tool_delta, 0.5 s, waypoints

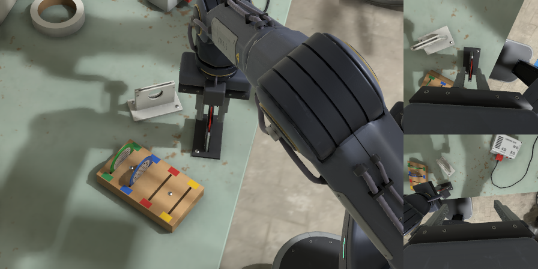R 109 601 752, 0 100 0, 26 0 96, 110. L 70 811 596, 0 100 0, 100 0 -9, 24. Camera 884, 6 83 56, 100 -7 0

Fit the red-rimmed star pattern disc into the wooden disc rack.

R500500500500500500500 L500500496500500500476
